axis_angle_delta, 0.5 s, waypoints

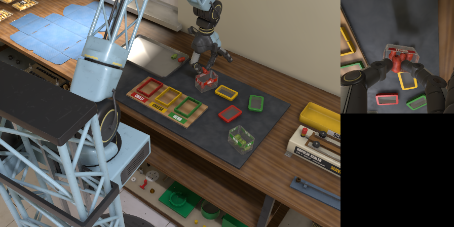R 735 -13 112, 2 0 -100, 92 -40 2, 15, tips 0 -21 176, 30 116 164, 0 17 178, -30 117 163. Base. Camera -445 -563 1119, 61 37 -70, 52 -86 0

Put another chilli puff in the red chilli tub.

position: -0.3 -1.0 -1.4; rotation: -0.07 0.00 -1.00 5.2; gripper: 0.1; thumb: 0.0 0.2 0.0; index: 0.0 0.3 -0.3; middle: 0.0 -0.3 0.0; ring: 0.0 0.0 0.0
base: 0.0 0.0 0.0
